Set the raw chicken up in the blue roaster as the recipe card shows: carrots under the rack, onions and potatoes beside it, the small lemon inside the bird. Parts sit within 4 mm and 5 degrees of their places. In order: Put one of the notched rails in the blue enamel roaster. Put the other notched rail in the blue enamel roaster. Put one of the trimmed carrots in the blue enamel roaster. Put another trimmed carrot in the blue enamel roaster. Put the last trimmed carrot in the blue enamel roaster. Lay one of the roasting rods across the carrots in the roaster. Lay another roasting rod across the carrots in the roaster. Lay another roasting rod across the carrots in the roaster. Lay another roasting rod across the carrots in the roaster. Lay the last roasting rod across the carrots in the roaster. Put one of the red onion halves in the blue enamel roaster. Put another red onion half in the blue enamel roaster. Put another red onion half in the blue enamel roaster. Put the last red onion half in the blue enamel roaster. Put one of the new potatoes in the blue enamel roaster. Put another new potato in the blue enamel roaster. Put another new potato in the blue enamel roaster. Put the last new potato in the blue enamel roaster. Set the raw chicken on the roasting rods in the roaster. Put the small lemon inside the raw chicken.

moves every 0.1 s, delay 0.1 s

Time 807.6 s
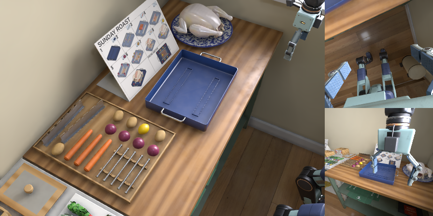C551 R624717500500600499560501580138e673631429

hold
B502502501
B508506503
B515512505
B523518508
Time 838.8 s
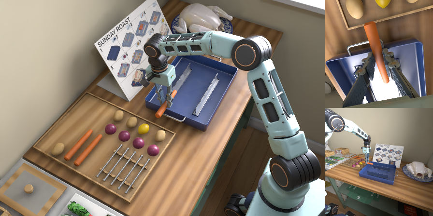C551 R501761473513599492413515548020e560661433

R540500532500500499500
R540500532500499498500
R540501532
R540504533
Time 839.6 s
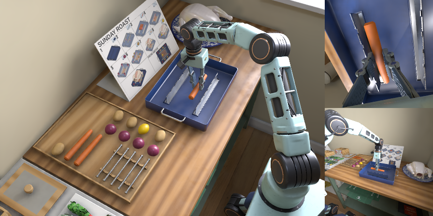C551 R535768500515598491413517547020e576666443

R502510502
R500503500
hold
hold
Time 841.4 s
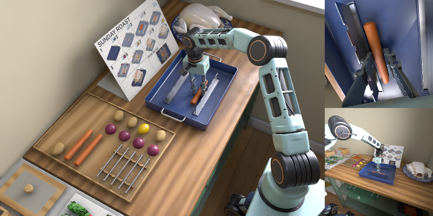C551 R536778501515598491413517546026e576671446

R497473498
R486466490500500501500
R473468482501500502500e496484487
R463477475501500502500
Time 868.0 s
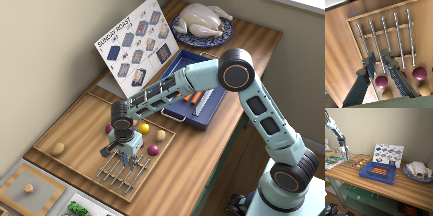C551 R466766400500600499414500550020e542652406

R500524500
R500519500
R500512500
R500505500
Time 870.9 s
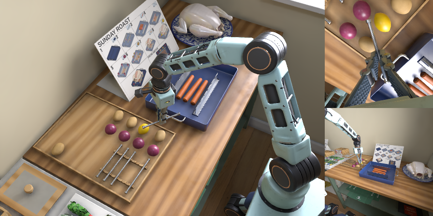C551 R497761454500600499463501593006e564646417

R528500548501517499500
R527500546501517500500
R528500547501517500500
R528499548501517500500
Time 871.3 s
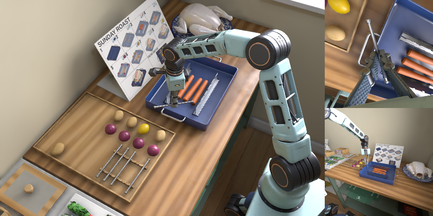C551 R508761472500600499485501599006e567648422

R527500547500517500500
R528500547500517500500
R529500547501516500500
R528500546501516500500e508518521
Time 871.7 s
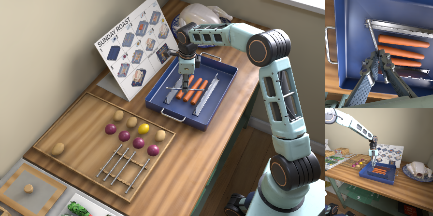C551 R522761496500600499514501599006e570656432

R527501546501517500500e507522523
R527503546501517500500
R525506543501515500500
R519509532501511499500
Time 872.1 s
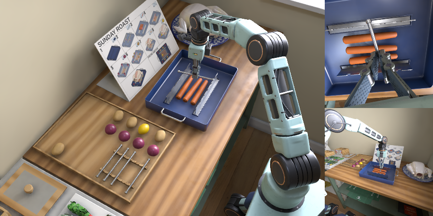C551 R534762516500600499539501592006e573667443

R512511519500507499500
R504506508501503500500
hold
hold
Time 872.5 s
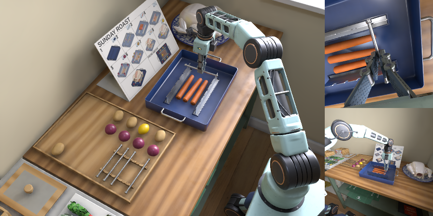C551 R539765523500600500547500588006e573672446

hold
R499507500
R499512500499500501500
R499513500
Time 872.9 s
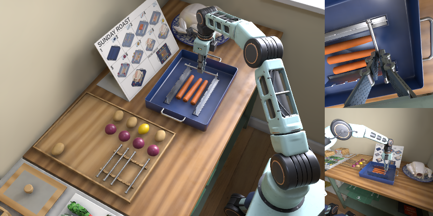C551 R539767523500600500547500588006e573673446

R500508500500500500500
R500504499
R500501500500500500510
hold
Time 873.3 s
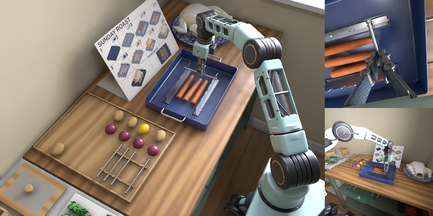C551 R538770523500600499547501588006e573674447

R500500500
hold
hold
hold
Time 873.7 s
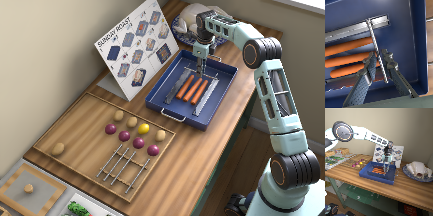C551 R538770523499600499547501588016e573674447

R499488498500499500500
R496476494500498500500
R487474480500493500500
R477480466500487500500
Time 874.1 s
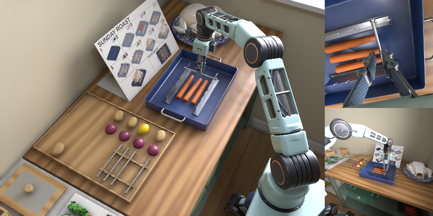C551 R536762519499600499542501591016e573668443

R472488459500485500500
R471494456500484500500
R471498456500483500500
R470499456499484500500
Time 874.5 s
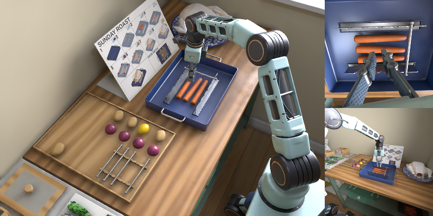C551 R523759500499600500519500598016e570656433

R470500456499484499500
R470500456500484500500
R471500456500484500500
R471500457499484500500e495492488
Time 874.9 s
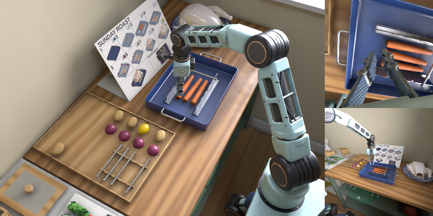C551 R510759481500600500495500600016e567651425

R470500456499483500500
R471500456499484500500
R471500456499484500500
R470500456500484500500
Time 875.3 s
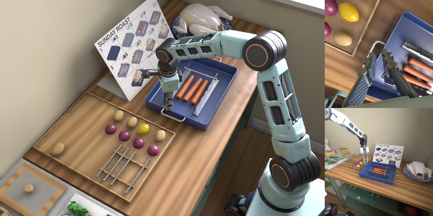C551 R497759461500600499469501595016e563648420

R471500457500484500500
R471499457500484500500
R472500457499484500500
R471500456499484500500
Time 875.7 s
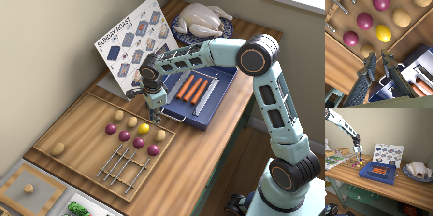C551 R484759442500600500447501585016e557647414

R471500457500484500500
R471500456500484501503
R471501456499484501500
R470501456499484500500
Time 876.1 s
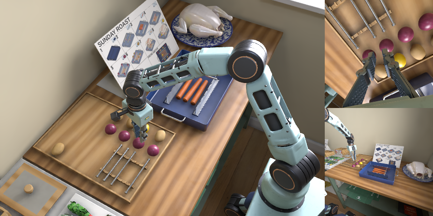C551 R471759423500600499428501569019e549649410

R471503458500484500500e479511495
R473506460500485500500
R481509471500489501500
R489510484500494501500
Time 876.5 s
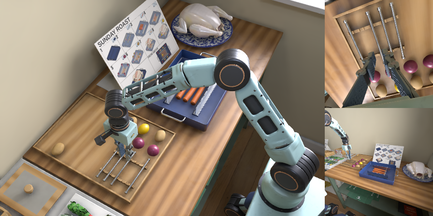C551 R460761406501600500415501552019e540654407

R496507493
hold
hold
hold
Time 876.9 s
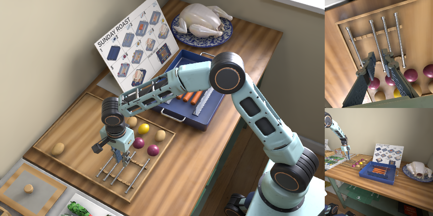C551 R459763404500600500414500550019e538655407

R500508500
R500518500
R500524500
R500524500499499500500
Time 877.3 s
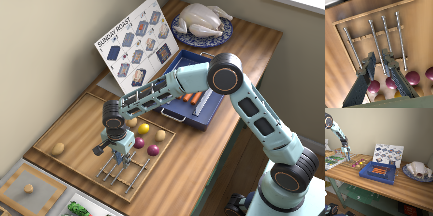C551 R459768404500600500414500550019e537656408

R500519500
R500512501500500500500
R500505500
hold
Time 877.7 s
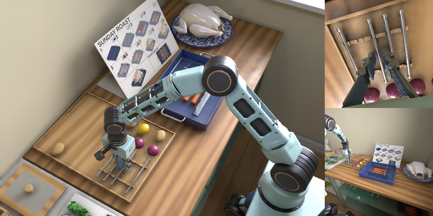C551 R459776404500600499413501550019e534660409

hold
R500500501500500500481
hold
R500500500
hold
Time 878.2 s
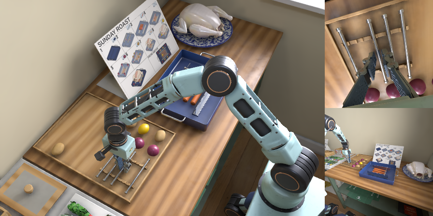C551 R459776405500600499413501550008e534660409

hold
hold
hold
hold
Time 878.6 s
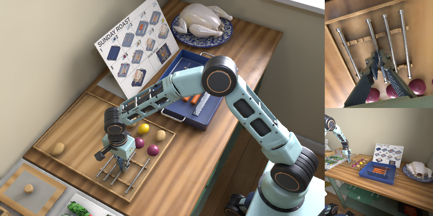C551 R459776404500600499413501550006e534660409

R500492500
R501484502
R506474509500503500500
R512468517500507500500
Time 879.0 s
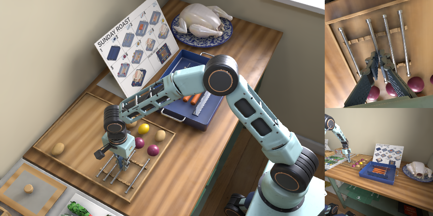C551 R459772405500600499413501550006e536659409

R520473528500512500500
R526484537500515499500
R528493542499517499500
R529497543500517499500
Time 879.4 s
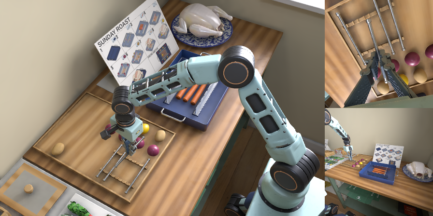C551 R467762416500600499423500563006e545651410

R529499543500517500500
R529500543501517500500
R529500543501517500500
R529500543500517499500
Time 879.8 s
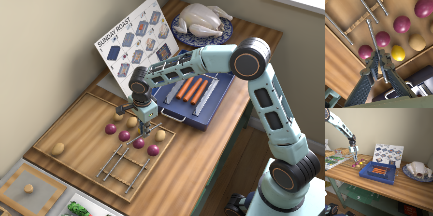C551 R482761438500600499445501583006e556648414

R529499542500517499500
R528500543501517500500e515501512
R528500543501517500500e514502513
R529500543500517500500e512503512
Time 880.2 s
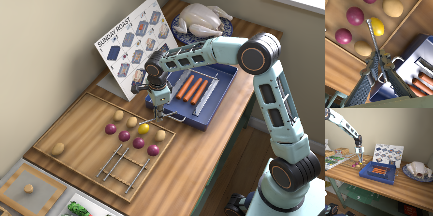C551 R494761457500600499468500595006e562648419

R529500542500517500500
R529500542501517500500
R529500542501517500500
R529500543500517500500
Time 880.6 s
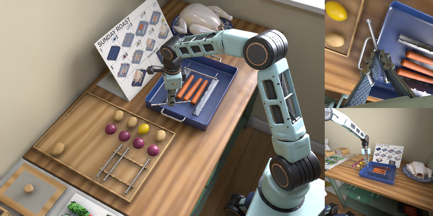C551 R506761473499600499491501600006e565650423

R528500543500517500500
R528500543501517499500
R529500542501517499500
R529501542501517500500
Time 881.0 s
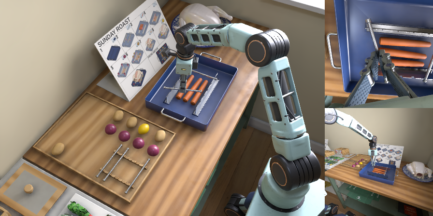C551 R520761494500600499521501598006e569656432

R528503541500517500500
R526506539500515500500
R519509528501511500500
R511510515501506500500
